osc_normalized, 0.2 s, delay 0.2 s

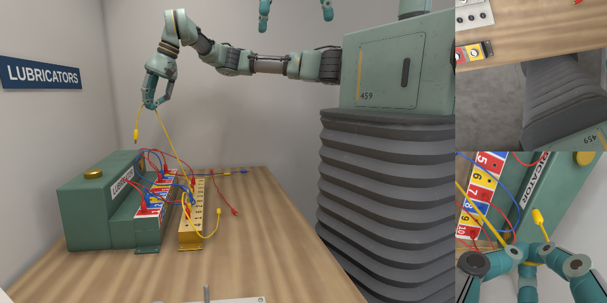R 607 -380 348, 38 -17 -91, 83 -38 42, 0, tips 0 -9 147, 4 0 147, -6 -1 148. L 383 -22 518, 0 0 -100, 0 -100 0, 142, tips 0 82 147, 71 -41 147, -71 -41 147. Base. Camera 713 440 384, -39 -89 -23, -91 40 -3

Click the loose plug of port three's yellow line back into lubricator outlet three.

[-0.090, 0.034, -0.008, 0.010, 0.043, 0.058, 0.22, 0.000, 0.000, 0.000, 0.000, 0.000, 0.000, 0.000, 0.000, 0.000, 0.000, 0.000, 0.000, 0.000, 0.000, 0.000, -1.00, 0.000, 0.000, 0.000, 0.000, 0.000, 0.000, 0.000, 0.000, 0.000, 0.000, 0.000, 0.000]
